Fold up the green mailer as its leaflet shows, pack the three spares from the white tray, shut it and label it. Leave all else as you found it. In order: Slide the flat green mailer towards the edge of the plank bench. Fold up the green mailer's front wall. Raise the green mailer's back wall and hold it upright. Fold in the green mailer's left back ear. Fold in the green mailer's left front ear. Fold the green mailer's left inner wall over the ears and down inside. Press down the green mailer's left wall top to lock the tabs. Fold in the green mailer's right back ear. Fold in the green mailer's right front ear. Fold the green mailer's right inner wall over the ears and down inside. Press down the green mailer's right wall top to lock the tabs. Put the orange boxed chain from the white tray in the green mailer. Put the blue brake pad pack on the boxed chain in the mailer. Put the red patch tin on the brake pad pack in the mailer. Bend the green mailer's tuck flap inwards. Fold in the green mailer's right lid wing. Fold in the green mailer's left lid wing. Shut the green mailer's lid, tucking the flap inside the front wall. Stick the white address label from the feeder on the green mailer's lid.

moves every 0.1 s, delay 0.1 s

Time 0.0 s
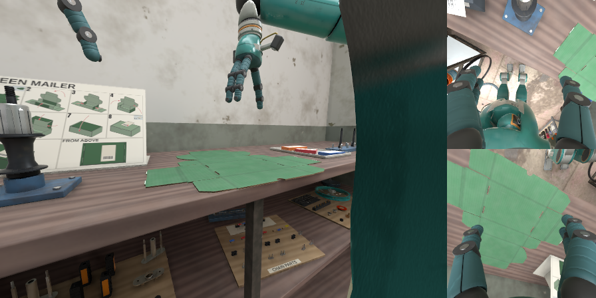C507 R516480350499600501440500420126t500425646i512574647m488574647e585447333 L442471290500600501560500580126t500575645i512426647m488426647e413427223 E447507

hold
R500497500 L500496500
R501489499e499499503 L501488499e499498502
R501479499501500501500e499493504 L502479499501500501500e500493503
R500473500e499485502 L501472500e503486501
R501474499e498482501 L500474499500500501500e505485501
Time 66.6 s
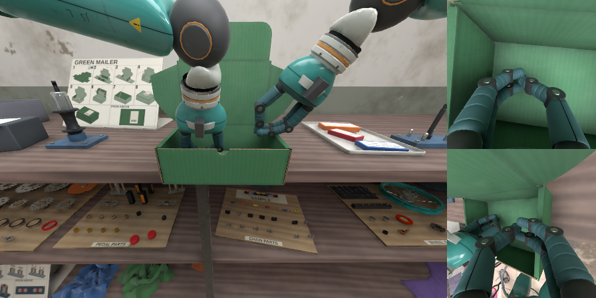C525 R521523328452582531587549506000t500491646i512500645m488494643e614467272 L487540328490591541600508505000t500502643i512497645m488499641e422469292 E500525

Rt500504498
hold
R504512499m500510503 Lm500494504
R512493498498502500500t500504498
R521473496497507500500m500510503 Lt500501500
R526463496495517500500i500501500m500508503 Lt500496498i500503498m500497503
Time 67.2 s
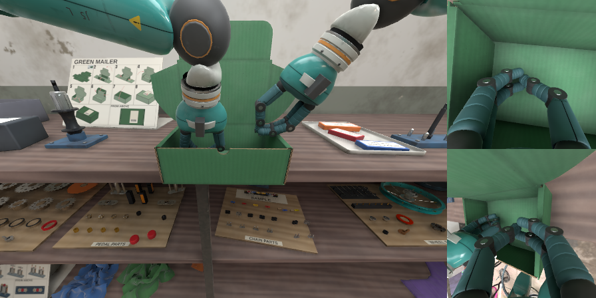C525 R523522327453583530587548504000t500491646i512502646m488496643e615466271 L488539328491591541600508505000t500505644i512495646m488499641e422468292 E500525

R523467495493525498500t500500499i500501500m500505502 L499502499t500487493i500510495m500504500
R521477496491530497500t500489502i500511502m500515504 L500484499t500480488i500516492m500511497
R520484496490531497500t500471502i500523502m500532503e498480498 L501462499i500515492m500511496
R519486496490531497500t500468502i500536501m500533502 L503449498t500482489m500511495
R519488495491532497500t500472500m500530499 L501451496499499499500t500483490i500512493
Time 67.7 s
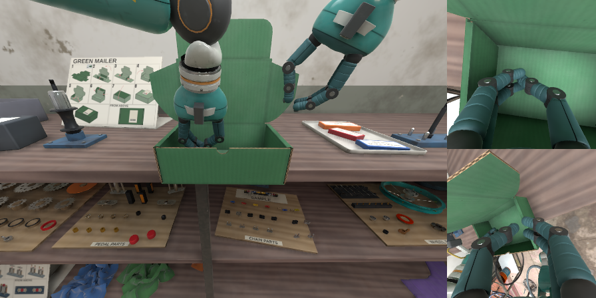C525 R536506324471589536580543459015t500482646i512512647m488515648e618454266 L488531327490591541600508505000t500501643i512498645m488500643e421464291 E500525

R520489496491532497500t500483498i500521498m500518498 L494457490496494496500t500494495i500503497m500501499
R521489496491531496500 L484464484492489493500t500514501i500486501m500484503
R524488496492531496500t500497499i500505499 L474480476489484489500t500524503i500479502m500477504
R528486495494532495500m500501500 L466495470487480486500t500523503i500482502m500479504
R536484494496531493500 L463503467485478485500t500516502i500485502m500484502
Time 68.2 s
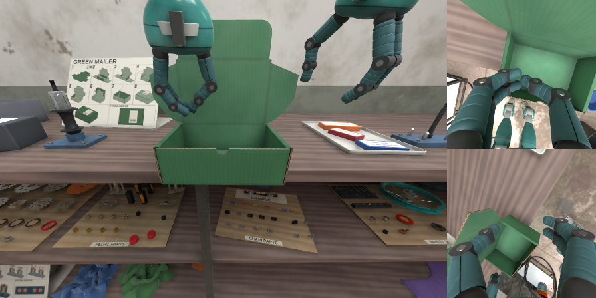C525 R548499321497595531543530415074t500453645i512543646m488545647e616448267 L481510320495595530598499520007t500512644i512488645m488489645e411453287 E500525

R543482494499529491500e504485490 L464503467485477485500
R547482494501528490500t500501500m500499500 L464503468485477486500i500495500
R543483494501524491500 L464503468484478486500t500501500m500499500e451500458
R526490496500514495500 L464503467485478485500
L464504467485478485500
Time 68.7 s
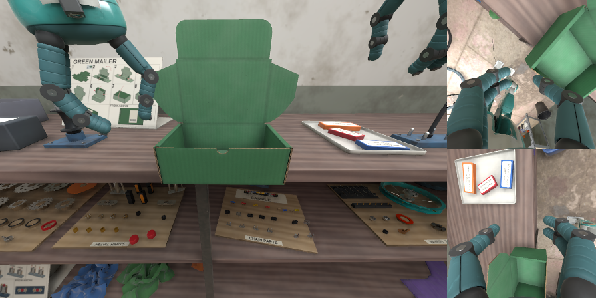C525 R571489318525594524496526403073t500454645i512544646m488545647e618441261 L462511301515599505578485561037t500528646i512474647m488473647e384455269 E500525

R500502500500500499500 L463504467485478485500
L463503468485478485500
L463503467485479485500
L463504466485478485500
L463504466485478485500
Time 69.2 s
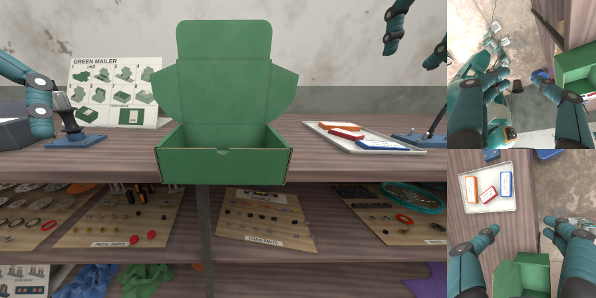C525 R574488317528593523493526404073t500454645i512544646m488545647e618441261 L442512282544589492541488590037t500528645i512473647m488473647e365449235 E500525

L467503470487480486500
L480501483492488492500
hold
hold
hold
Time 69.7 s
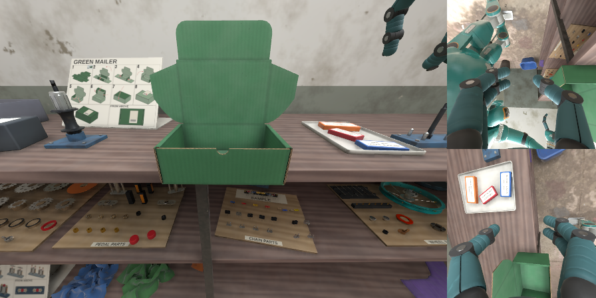C525 R574488317528593523493526404073t500454645i512544646m488545647e618441261 L429513270563578492513500599037t500528645i512473647m488473647e365438213 E500525

hold
hold
L500500499
R500501499 L501500499
L501500499
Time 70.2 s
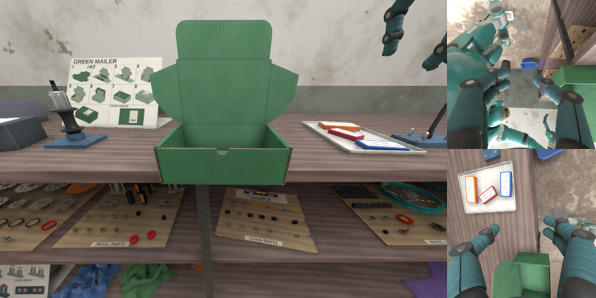C525 R573488317528593523493526404073t500454645i512544646m488545647e618441261 L430513270562578491514500599037t500528645i512473647m488473647e365438213 E500525

hold
hold
hold
B503497501
B507492503
B512486505
